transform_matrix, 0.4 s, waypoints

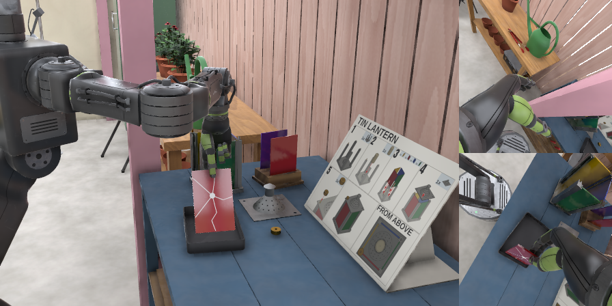R 311 -391 972, -32 -47 -82, 47 68 -57, 0, tips 14 39 125, 23 54 125, 6 54 125, -10 43 56, -22 42 51. L 327 323 1132, 31 -83 -46, -79 -50 36, 96, tips 15 12 123, 21 -106 124, 4 -106 125, -13 -107 122, -28 -104 102. Base. Camera -404 -1237 1427, 63 69 -34, 74 -67 0
right matrix: -0.826 0.466 -0.318 0.311 0.564 0.676 -0.474 -0.391 -0.006 -0.570 -0.821 0.972; gripper: 0.000; thumb: 0.014 0.039 0.125; index: 0.023 0.054 0.125; middle: 0.006 0.054 0.125; ring: -0.010 0.043 0.056; little: -0.022 0.042 0.051
left matrix: 0.533 -0.789 0.307 0.327 -0.254 -0.495 -0.831 0.323 0.807 0.365 -0.464 1.132; gripper: 0.096; thumb: 0.015 0.012 0.123; index: 0.021 -0.106 0.124; middle: 0.004 -0.106 0.125; ring: -0.013 -0.107 0.122; little: -0.028 -0.104 0.102
base: 0.000 0.000 0.000

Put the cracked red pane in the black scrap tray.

right matrix: -0.826 0.464 -0.320 0.311 0.564 0.675 -0.476 -0.387 -0.005 -0.574 -0.819 0.931; thumb: 0.016 0.055 0.119; index: 0.022 0.048 0.123; middle: 0.005 0.048 0.122; ring: -0.010 0.042 0.056
